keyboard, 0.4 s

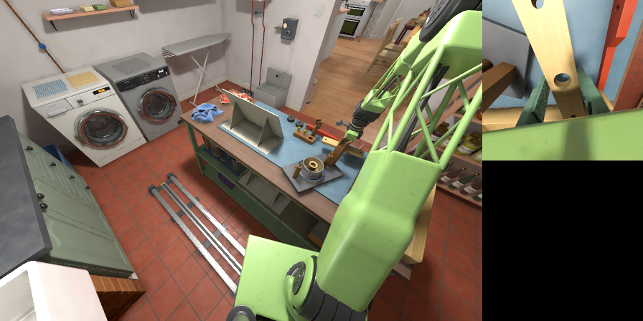R 587 676 654, 0 100 1, 54 0 84, 47. Base. Camera 766, 0 78 63, 100 0 0

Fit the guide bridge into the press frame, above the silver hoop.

> a15 r94 s9 q12 x9
